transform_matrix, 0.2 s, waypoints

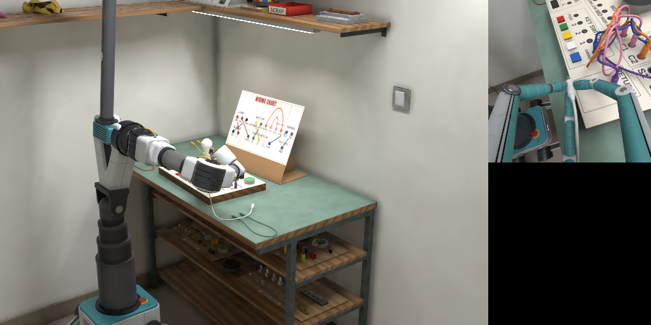R 366 -116 903, 13 75 -64, 65 -55 -52, 7, tips 0 -10 199, 10 6 199, -8 4 198. Base. Camera -1062 -2291 1935, 57 75 -34, 79 -61 0
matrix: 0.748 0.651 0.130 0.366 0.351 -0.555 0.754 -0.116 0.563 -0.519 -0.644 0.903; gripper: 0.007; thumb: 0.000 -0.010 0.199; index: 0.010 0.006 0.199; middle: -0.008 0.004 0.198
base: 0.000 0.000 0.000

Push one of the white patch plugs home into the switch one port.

matrix: 0.756 0.644 0.118 0.376 0.503 -0.687 0.525 -0.104 0.419 -0.338 -0.843 0.940; gripper: 0.006; thumb: 0.000 0.005 0.193; index: -0.011 -0.007 0.189; middle: 0.010 -0.006 0.190
